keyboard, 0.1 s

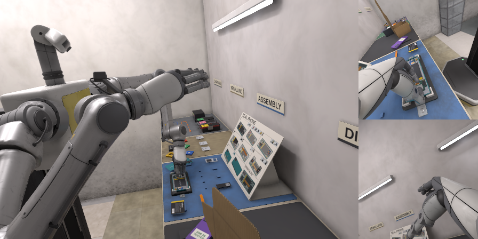R -4 76 555, 36 24 90, 88 -41 -24, 104, tips 9 -10 133, 25 112 135, 7 113 135, -11 113 131. L -93 603 1016, -21 98 4, -19 -8 98, 5, tips 17 -36 122, 18 -66 124, 7 -47 80, -11 -44 71. Base. Camera 628, -4 28 96, 99 13 0

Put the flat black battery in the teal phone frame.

L> r8 s7 q2 z8 thumb -1 4 0 index -1 -3 0
